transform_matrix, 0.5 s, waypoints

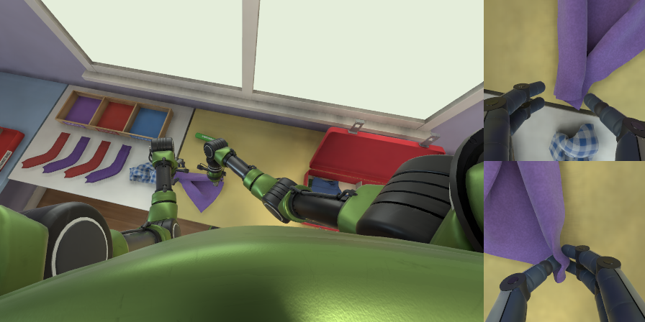R 380 79 48, 9 -3 -100, 95 -30 9, 0, tips 0 -10 145, 12 5 147, -12 4 147. L 418 268 69, 19 -6 -98, -93 30 -20, 50, tips 0 34 145, 12 -33 147, -12 -33 146. Base. Head -6 69. Camera 89 -4 1001, 36 -4 -93, -10 -100 0
right matrix: 0.305 0.948 0.088 0.380 0.952 -0.304 -0.029 0.079 -0.001 0.093 -0.996 0.048; gripper: 0.000; thumb: 0.000 -0.010 0.145; index: 0.012 0.005 0.147; middle: -0.012 0.004 0.147
left matrix: -0.304 -0.934 0.189 0.418 -0.953 0.297 -0.062 0.268 0.002 -0.199 -0.980 0.069; gripper: 0.050; thumb: 0.000 0.034 0.145; index: 0.012 -0.033 0.147; middle: -0.012 -0.033 0.146
base: 0.000 0.000 0.000
head: -0.098 1.201

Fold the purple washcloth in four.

right thumb: 0.000 0.015 0.132; index: 0.012 -0.014 0.137; middle: -0.012 -0.015 0.136
left matrix: -0.305 -0.915 0.265 0.420 -0.952 0.292 -0.088 0.267 0.003 -0.279 -0.960 0.092; index: 0.012 -0.034 0.147; middle: -0.012 -0.034 0.146
head: -0.096 1.200
